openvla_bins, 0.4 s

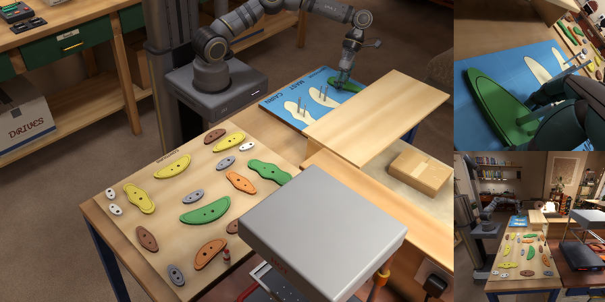R 410 -241 1525, 2 72 69, -57 58 -59, 52, tips 13 7 105, 18 71 106, 3 72 105. Base. Camera 916, -2 -73 -69

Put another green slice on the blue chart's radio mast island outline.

125 101 95 128 127 127 195 128 125 128 128 131 128 128 131 128 128 128 128
